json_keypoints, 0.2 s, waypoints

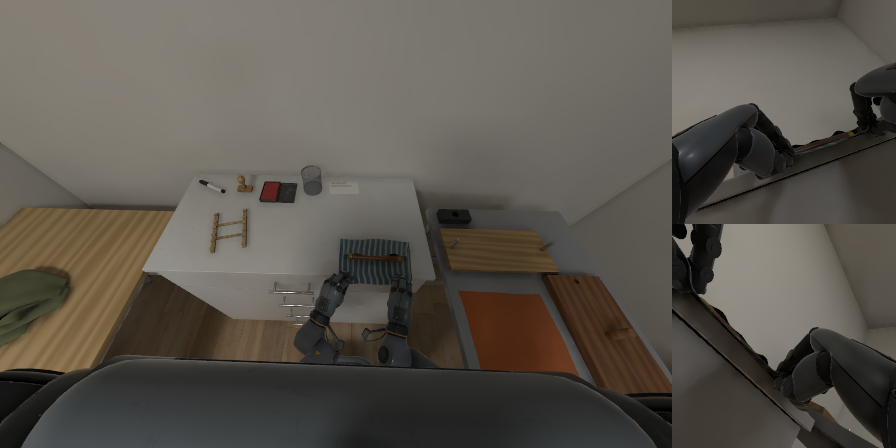R 400 -194 868, 88 -29 -37, 39 2 92, 0, tips 17 38 123, 24 50 125, 6 48 125, -14 43 57. L 400 -31 868, 78 -54 -33, -39 0 -92, 0, tips 14 -38 123, 23 -47 124, 6 -51 123, -14 -42 56. Base. Head 2 55. Camera 121 3 1576, 57 2 -82, 3 -100 0
{"right": {"points": [293.8, -159.3, 913.0, 395.8, -193.9, 859.2, 403.7, -193.6, 877.6], "thumb": [17.0, 38.5, 122.5], "index": [23.7, 50.3, 124.9], "middle": [5.6, 48.1, 124.8], "ring": [-13.6, 42.8, 56.7]}, "left": {"points": [306.3, 33.8, 907.6, 395.8, -30.5, 858.9, 403.5, -30.5, 877.4], "thumb": [14.3, -38.4, 122.8], "index": [23.5, -46.9, 123.7], "middle": [5.6, -50.8, 122.6], "ring": [-13.5, -42.4, 56.1]}, "base": [0.0, 0.0, 0.000], "head": [0.032, 0.959]}

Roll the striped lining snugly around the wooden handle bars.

{"right": {"points": [298.4, -159.5, 919.2, 398.4, -195.1, 862.3, 406.8, -194.8, 880.4], "thumb": [19.9, 64.8, 110.7], "index": [22.7, 32.8, 116.7], "middle": [5.6, 33.7, 115.8], "ring": [-13.5, 43.0, 57.4]}, "left": {"points": [309.5, 32.3, 914.7, 397.5, -31.3, 862.7, 405.9, -31.3, 880.8], "thumb": [20.4, -64.7, 110.3], "index": [22.5, -34.0, 117.5], "middle": [5.6, -41.9, 117.6], "ring": [-13.4, -42.3, 56.4]}}
